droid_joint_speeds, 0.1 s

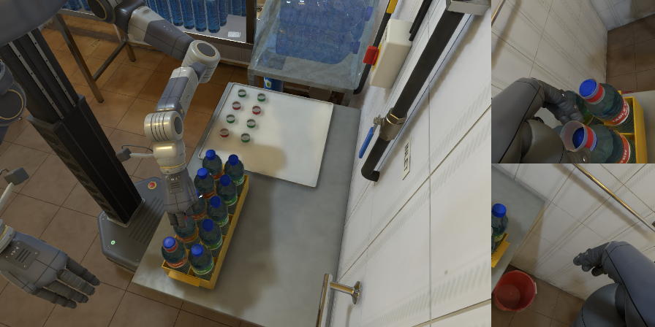R joints 88 63 -50 109 69 -97 2, 400 -431 358, 0 0 -100, 100 0 0, 96, tips 15 -12 123, 21 106 124, 4 106 125, -13 107 122, -28 104 102. L joints -7 68 -72 72 50 -64 21, 484 -194 231, 0 0 -100, -59 81 0, 30, tips 16 -23 124, 23 -68 126, 7 -69 125, -10 -41 61, -21 -40 55. Torso joints 730. Base. Camera 790 -457 995, -23 51 -83, 92 40 -1

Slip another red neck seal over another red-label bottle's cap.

[0.00, 0.00, 0.00, 0.00, 0.00, 0.00, 0.00, 0.00, 0.000, 0.000, 0.000, 0.000, 0.000, 0.000, 0.000, 0.000, 0.000, 0.000, 0.000, 0.000, 0.000, 0.000, 0.000, 0.00, -0.08, -0.04, -0.05, -0.05, 0.10, -0.03, 0.86, 0.000, -0.021, -0.010, 0.000, 0.010, -0.010, 0.000, 0.010, -0.010, 0.000, 0.000, 0.000, -0.006, -0.010, -0.021, 0.000, 0.000, 0.000, 0.00]
